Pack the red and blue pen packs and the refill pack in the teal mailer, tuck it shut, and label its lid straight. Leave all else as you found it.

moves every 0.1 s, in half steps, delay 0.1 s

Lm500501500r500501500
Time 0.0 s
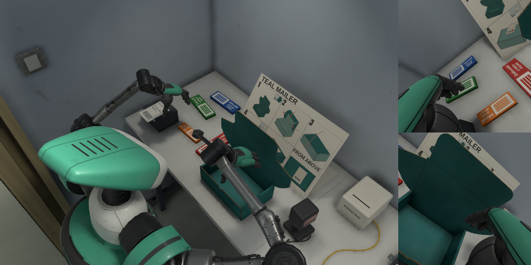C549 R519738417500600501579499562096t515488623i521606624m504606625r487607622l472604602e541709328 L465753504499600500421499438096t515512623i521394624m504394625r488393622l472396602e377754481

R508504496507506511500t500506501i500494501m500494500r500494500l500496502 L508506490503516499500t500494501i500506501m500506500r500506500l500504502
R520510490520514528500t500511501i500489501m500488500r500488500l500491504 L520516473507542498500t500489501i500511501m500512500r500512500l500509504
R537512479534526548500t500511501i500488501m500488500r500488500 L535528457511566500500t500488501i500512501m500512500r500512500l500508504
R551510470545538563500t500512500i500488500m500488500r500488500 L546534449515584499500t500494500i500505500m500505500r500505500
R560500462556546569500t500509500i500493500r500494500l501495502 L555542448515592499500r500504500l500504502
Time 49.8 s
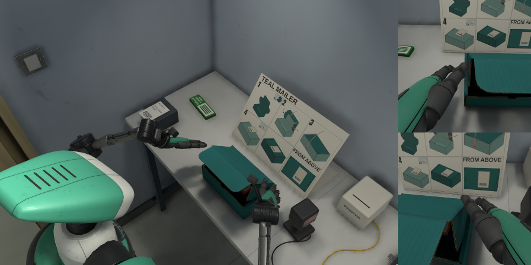C549 R531764405450575542581524553032t561601576i527644597m504653602r482645598l460622587e517738289 L480761440533582454445477420032t561399576i527357597m504347602r482356598l460377585e379761463

R520492592500424494500 L463400449531544532500e577386540
R487518602500432494500 L480410431532546535500t500500499e592374527
R467536597500444494500t500500499 L503432416532548535500e609376505
R465540581499460496500t501500500 L518456415527542531500t499500500e600390487
R473536558499472496500t500500499 L521476431520530522500e576416478
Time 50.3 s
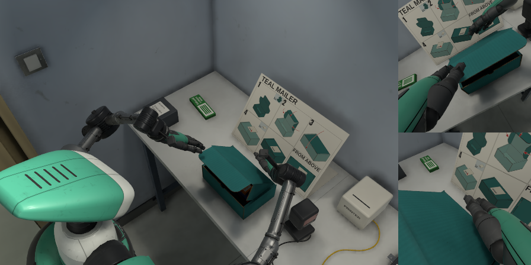C549 R534763427437577504534523591029t556604575i527644597m505653602r482645598l460622587e520737328 L471739426492596474423478440029t556396574i527357597m504347602r482356598l460377585e401734470

R485518537499484496500t499500500 L516486457512518513500e545446482
R492510516t499500500 L507494481
R496502505501498498500
hold
Rl500501498 L500500500500500500500
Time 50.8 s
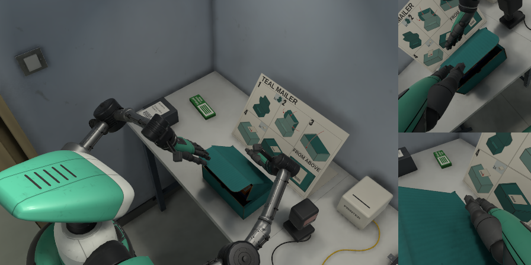C549 R529768436439579495520523595030t555604574i527644597m505653602r482645598l460622586e515736342 L474736417478597487418474449029t555396575i527357597m504347602r482356598l460377585e412721466

Lt502501501i500501502m501500500
Rl500502497 Lt518516510i499508510m501505505r500506506l500501501
Rl499502497 Lt522544528i498518517m502519515r502540522l502517513
Lt503573543i498527521m502531520r505586509l510559516
Lt461590541i498525516m501539516r507594467l517579488
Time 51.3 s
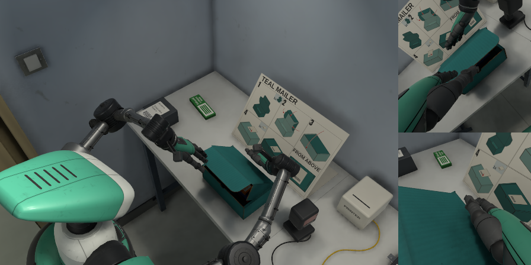C549 R530768436439579495521522595030t555604574i527644597m505653602r482645598l460621587e515736342 L474736417478597487418474449042t575422592i525370611m505359613r484380615l461387594e412721466

Rl500502497 Lt441576523i499518510m501528509r506561448l514562462
Lt452545506m500515503l512525460
Lt476521497l506503483
Lt491507498r500500496l502500494
Lt497503499l501500497
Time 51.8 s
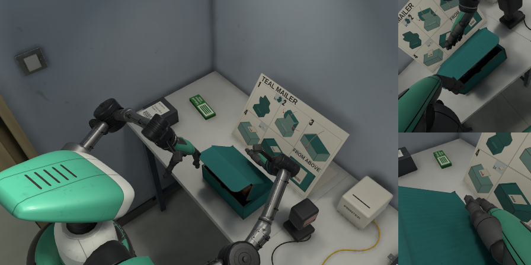C549 R530768436439579495521522595030t555604574i527644597m505653602r482645598l461621588e515736342 L474736417478597487418474449096t517511624i524394624m506393626r490460568l479461563e412721466

R498500499 L503502497l500500498
R495508496 L516512486497500503500l500500499e510490495
R490518492 L529524479495500509500e518482492
R486524491 L537530475494500511500e524480487
R486522491 L540530478495500509500e524482485
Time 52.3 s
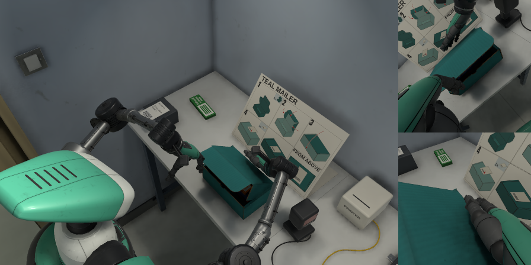C549 R528771435439579495521523595030t555604574i527644597m505653602r482645598l461621588e516738340 L478740414474595484419470450096t515512623i524394624m506393626r490460566l479461560e414720465

R488516491 L533526491496500505500e511486493
R491512495 L524520504e503490497
R494506498 L515514512e492492504
L509516510e492494504
Ri500498502 L504526506502500494500
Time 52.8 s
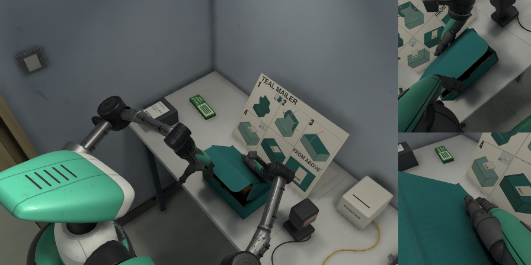C549 R526774433439579495521522595030t555604574i527645595m505653602r482645598l461621588e516741336 L485745413471594482420466451096t515512623i524394624m507395626r490460566l479461560e417716463

Ri500497503 L503536503507500488500
R497500501498500499500 L505546504509500486500m500496499
L508554507509500486500
L513554511510500484500m500495498
Ri501497504 L516552514510500484500m500494498
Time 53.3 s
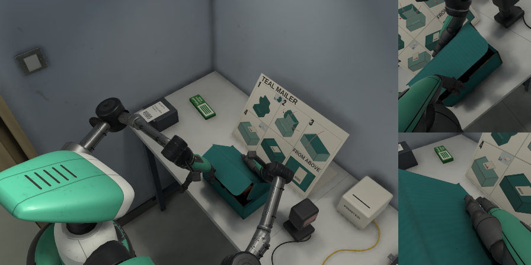C549 R526774434439579495522522595030t555604574i526645595m505653602r482645598l461621587e516741336 L486757414481597489417477449096t515512623i524394624m506396626r490460566l479461560e414720465

L519548518510500484500
R500502500 L525544520507500486500m499493498
Ri501496505 L530534523506498489500
Ri501496506 L530524523m499494499
R500504500503498497500 L518512515501500498500
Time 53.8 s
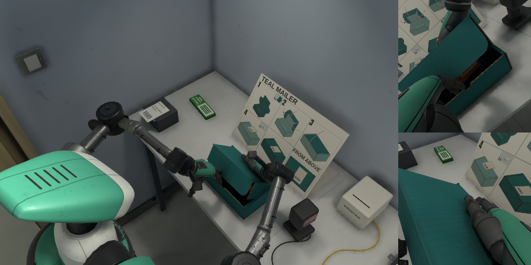C549 R526774434439579496522522595030t555604574i527645595m505653602r482645598l461621587e516741336 L492767418492600495415490448096t515512623i524394624m506394625r490460566l479461560e412725466

R500510500508498490500 L506506506501500498500
R498520499514500478500i500495505 L499504502501500496500
R496528499522500470500i499494506 L498504499505500493500m500498499
R496530499524498468500i499495505e507520445 L498508499507500488500
R496530499522498470500t502500500i499497503 L500510500510500484500m500498500
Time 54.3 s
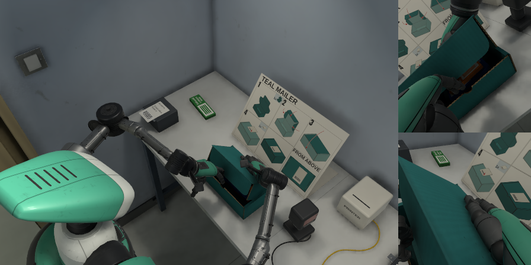C549 R527778434453588507525505597029t555604574i527642598m505653602r482645598l461622587e518744329 L494770420496600498415496448096t515512623i524394624m506392625r490460566l479461560e412727467

R498530499519498471500 L500512500511500483500m500498500
R500530500518498473500t501500500i499498502 L500512500511500481500
R500528500517498476500t498500501 L501510503511498483500
R500526500513500481500 L503508503509498488500
R500520500506500489500t498500501i501498502 L504502501505500493500m500493498
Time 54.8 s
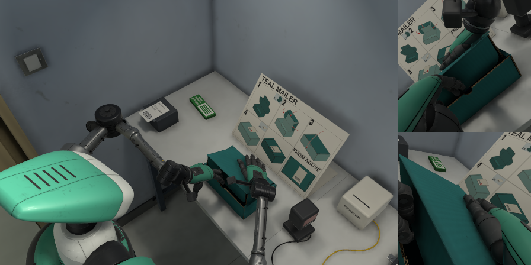C549 R528782435475594524523482596029t556604574i526643598m505653602r482645598l461622587e518748319 L494773420511599507416513448096t515512623i524394624m506397626r490460566l479461560e409729467

Rl499502497 L504498501
R496514499501498498500 Lm500490497
Lm500489497
Lm500488497
R499516497499500496500i501499502 L498490506t500497501i500508502m500498499
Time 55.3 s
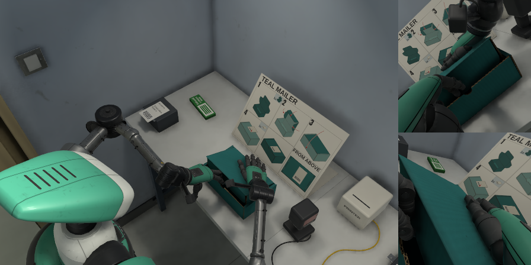C549 R529783436477594526522479595029t555604574i526643597m505653602r482645598l460622587e518749318 L495774420513599508416515448096t515512623i524394624m506398626r490460566l479461560e409730467

R502522501507500488500l500502497 L476470519t500492501i500514501m500506499
R504528501514500479500i501499502 L455446537506506502500t500488501i500515501m500510499
R505530504518500474500i501497503 L449428565517524511500t500488500i500511500m500510499
R506528506520500473500t500500501i500495505 L455422584532546522500t499489500i500511500m500512500
R508528507518498473500 L466426600544564533500t500488500i500512500m500512500
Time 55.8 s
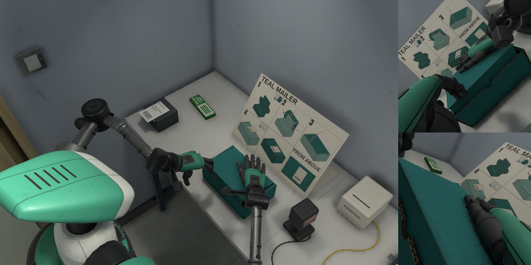C549 R530786437491593536519466592030t556604574i527644596m505653602r482645598l461621587e517752314 L486762430510598515410515460073t515499624i524412625m507410625r490460566l479461560e398725471

R509526505518498474500i501497503 L473436611550574537500t500486500i500512500m500512500
R509524505514500478500t500499501 L467446616551576535500t500488500i500512500m500512500e424470498
R507522505511500481500 L454458617549570535500t500489500i500511500m500512500e418480496
R505520504507498486500t500500501 L435472615544564531500t500490500i500505500m500505500
R504516501505498491500 L425486613541558528500t500491500i500504500m500505500
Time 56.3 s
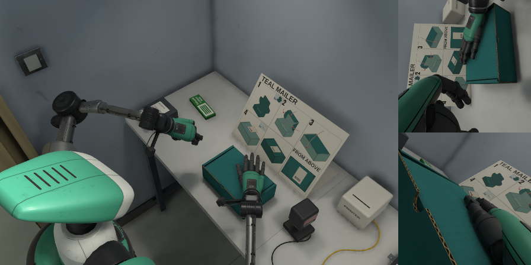C549 R533788439509587548510451587029t555604575i527643597m505653602r482645598l461621587e515757311 L475747461503585553404489524036t515481624i524430625m507429625r490460566l479461560e376717472

R507490498504496495500i501498502 L418496611535552526500t500499500i500503500
R513464492499492496500t501500500 L413500605532546524500t501493498i499507498m500507498r500500498l500500498
R525456479494482494500t499500500i500499501 L418502592529540521500t500499500i500501500m500501500r499500500l500500499
R531464467488472493500t501500499i499502498e515462493 L425500579526536518500t500491498i499503499m500503499r500500499l500500499
R538474459483464494500t498501500 L425502579527536518500t500502501i500498501m500499501r500500501l500500501
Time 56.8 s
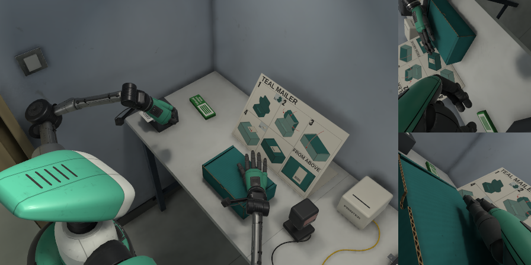C549 R535783437509588547502453588029t557603575i528641599m505653602r482645598l461621587e517751310 L457746486514569571424462552023t516473624i523436624m507434624r490460565l479461559e352720467

R542476454481458495500 L416504591530542522500t500501501i500498501m500499501
R547476451477454494500t501500500 L409510595539556529500
R547476451476452491500t501500500 L404518582549570535500
R545478450476452491500t499500500 L413524560556580539500i500499500e445512459
R546478449475454493500 L428530534559584543500e452514457
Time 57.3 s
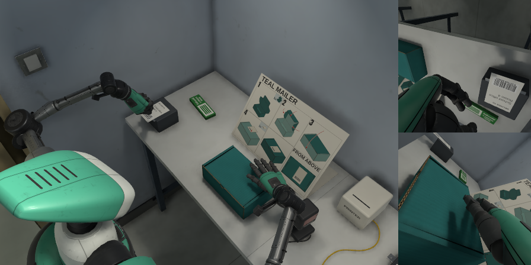C549 R547777423500596530461473588029t556604575i527643597m505653602r482645598l461622587e519745314 L433748511540548578470426560025t515473625i523433626m507433626r490460566l478461560e336722457

R542480454475458493500t499500500 L448536513559582543500e454510456
R535484462479464494500t501500500 L463550497554576539500e462506459
R523490472485476495500 L477556492540558529500e470504466
R511494487491488497500 L489554494522532516500e485500482
R504500495 L495544496e496502494
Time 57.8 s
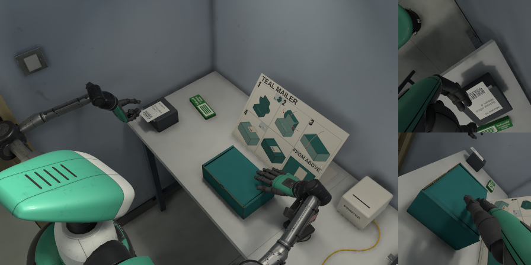C549 R556773412498599514435488575029t556604575i527643597m505653602r482645598l461622587e520735329 L423759512574534559525406523026t515473625i523433626m507433626r490460566l478461560e325725446

Rt501500500 L498520499501502503500e497500497
L500504500
hold
hold
Rt498501500
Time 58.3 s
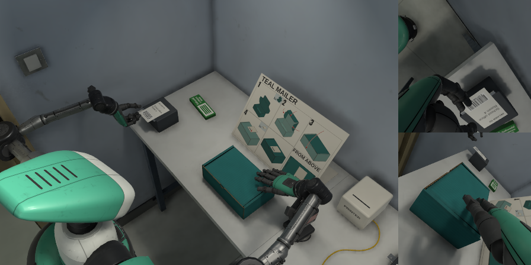C549 R556773412498599512434490574030t557603574i527643597m505653602r482645598l461622587e520734330 L423763512574534558527406521026t515473625i523433626m507433626r490460566l478461560e324725445

L500502500
L499522502501500498500
Rt501500500 L497544503501500496500
L494556504504502495500
L496554505504502495500
Rt499500500 L502540507506500494500
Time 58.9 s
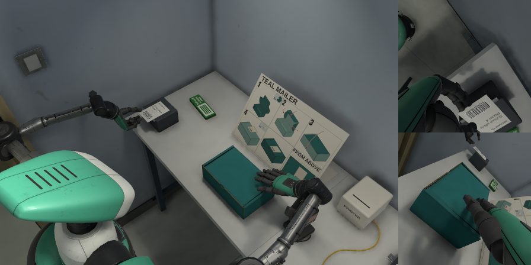C549 R556773412498599512434490575029t557604574i527643597m505653602r482645598l460622587e520734330 L423769512575532558526405520026t515473625i523433626m507433626r490460566l478461560e324724445

Rt498501500 L507522509508500490500
L512508509509500488500
Rt500501500 L510504508508500490500
Rt500500499 L510504508508500490500
Rt501500500 L510504508508500490500
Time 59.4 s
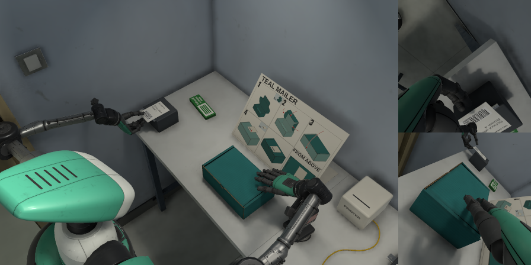C549 R556773412498599512434490575029t556604574i527643597m505653602r482645598l460622587e520734330 L424777514578522559518403514026t515473625i523433626m507433626r490460566l478461560e324724445

L507500505505500493500
hold
hold
Rt498501500 Lt500497500i500504500m500503500
L500500500t500494500i500506500m500506500
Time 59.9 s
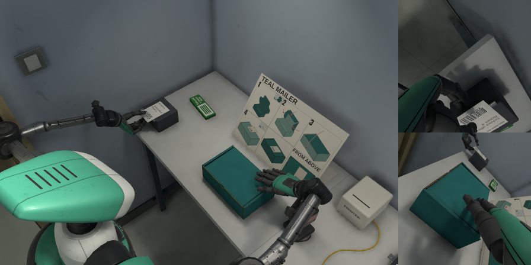C549 R556773412498599512434490575030t557603574i527643597m505653602r482645598l460622587e520734330 L426777516579516560512401510026t515473625i523433626m507433626r490460566l478461560e324724445

Rl500501498 Lt500494500i500506500
Rt500499500 Lt500494500i500507500m500506500
Rt501499500l499502497 Lt500495500i500506500m500506500
Rt501500500l499502497 Lt500495500i500507500m500506500
Lt500495500i500507500m500506500
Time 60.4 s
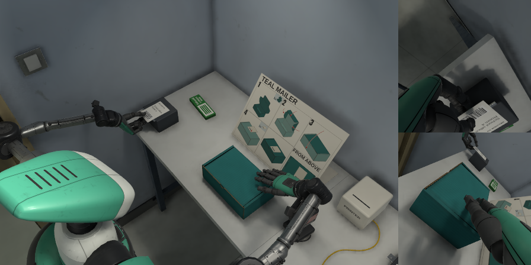C549 R556773412498599512434490575029t556604574i527643597m505653602r482645598l460621587e520734330 L426777516579516560512401510008t515465625i524442626m507442626r490460566l478461560e324724445

Lt500494499i500506499m500506499
Rt499500500 Lt500494499
Li499504499
Lt501489496i498507498m499504498r500499498l501500498
Lt501484493i498510496m499507496r500500497
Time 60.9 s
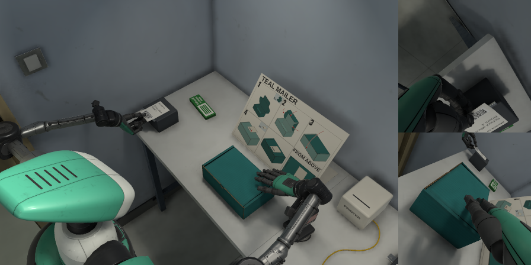C549 R556773412498599512434490575029t555604574i527643597m505653602r482645598l460621588e520734330 L426777516579516560512401510000t515460625i524448626m507448625r490460566l478461560e324724445

Lt501483493i498510496m499508496l501500497
Li497510496m499508496r500500497
Lr500500497l501500497
Lr500500497
L501496498r500500497l500500498
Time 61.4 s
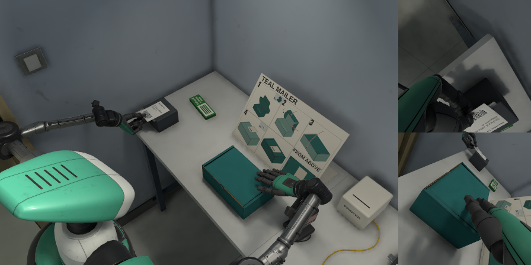C549 R556773412498599512434490575029t555604574i527643597m505653602r482645598l460621588e520734330 L426777516579516560512401510000t515459624i523449626m506449625r490460562l479461556e324724445

L497466497499500504500r500500497l500500498e496506494
L498428495495500507500e493508491
L507398481492500510500t502483494r500499498l500499498
L522392468490500511500
L556418444493500508500
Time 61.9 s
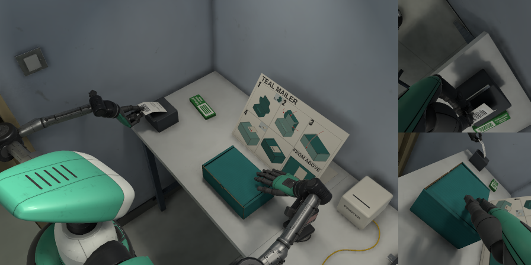C549 R556774412498599512434490575029t555604574i527643597m505653602r482645598l460621587e520735330 L427762513578522559518403514000t515459624i523449626m506449625r491460558l479460552e324725444

R500500500 L585462422496500505500r499499499l500499499
L603490409
L603498408499500502500
L602498407r500499499l500499499
L602498407498500499500
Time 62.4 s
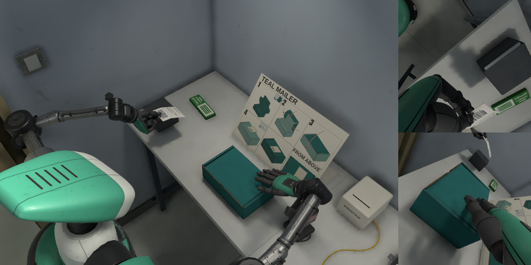C549 R556773412498599512434490575029t555604574i527643597m505653602r482645598l460621587e520735330 L449754492576527558522404516000t515459624i523449626m506449625r490459557l478459551e336723457

L602498407498500499500e616486561
L602498407497500501500e628484552
L602496407e641484540
L602500405e645490527
L602498407497500501500e649490511
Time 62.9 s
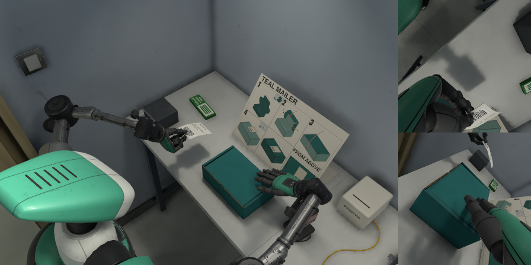C549 R556773412498599512434490575029t555604574i527643597m505653602r482645598l460622587e520734330 L476754468576529559523404517000t515459624i523449626m506449625r490458556l478458551e367721471

L600498406e646488495
L600498404
L600496404500502500500
L597502407497502501500
L590506415495502502500
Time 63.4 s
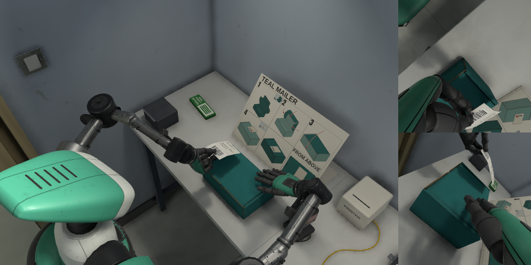C549 R556773412498599512434490575029t555604574i527643597m505653602r482645598l460622587e520734330 L500754446575530559524405518000t515459624i523449626m506449625r490458556l478458551e406718469

L569524438487500506500
L543542462478498509500
L522548487475498510500
L509542499480498510500
Rl500502497 L501526503488500504500
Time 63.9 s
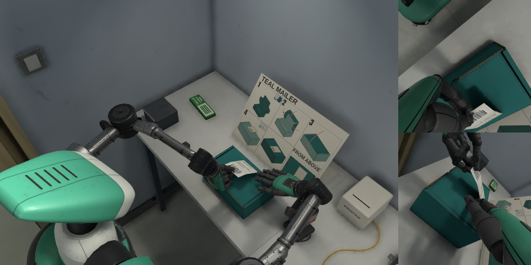C549 R556774412498599512434490575029t555604574i527643597m505653602r482645598l460622587e520734330 L516762431572542555529410531000t515459624i523449626m506449625r490458556l478458551e425722459

hold
L498500499
L500500500500500500500
L499500502
hold
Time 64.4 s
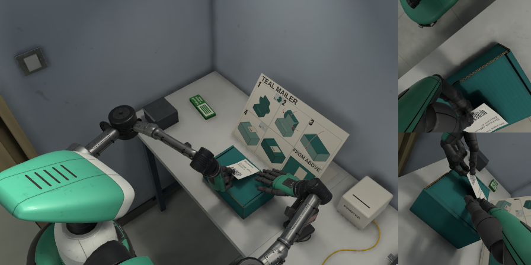C549 R556773412498599512434490575029t555604574i527643597m505653602r482645598l461622587e520734330 L516765431571547553531412536000t515459624i523449626m506449625r490458556l478458551e424724459

hold
R478500526 L498498499503500503500
R460500552 L496498499504502506500
R456502557 L494500498506502506500e506486496
R468504542 L494500498507502505500
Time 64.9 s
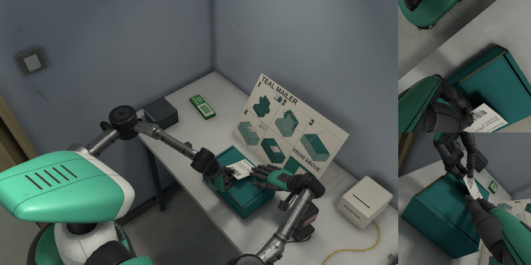C549 R551774419498599512434490575029t555604574i527643597m505653602r482645598l461622587e519735333 L515765431570547553534412533000t515459624i523449626m506449625r490458556l478458551e425723459

R481510523
R494516506
R500522500 L499498497502500501500
R501526498
R503528499 L500500500
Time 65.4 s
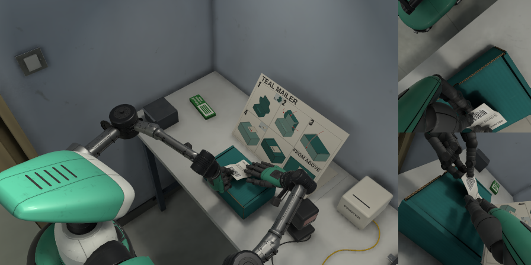C549 R548778423498599512434490575029t555604574i527643597m505653602r482645598l461622587e518737335 L515765431570547554536412530000t515459624i523449626m506449625r490458556l478458551e426721458

R506526496
R506522494
R505520493
R504516495m499496505
R503514497i501497504
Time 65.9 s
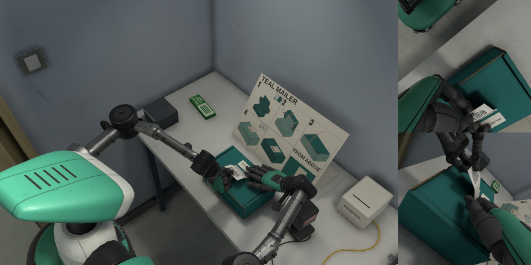C549 R548782423497599514434488574033t555604574i526646594m505658597r482646596l461622587e517739335 L515765431570547555536412530000t515459624i523449626m506448625r490458556l478458551e426721458

Lt501483493r500499500
Ri501496505m499494507r500498502
Rm499493508 L500498500497500501500t501487495i499507497m500505497
R501508496m499493509r500497502 L501494503493500508500t500496499i500503499m500502499
R503504497i501495506m498493509 L503492503488500517500t500501500i500499500m500499500r500501500
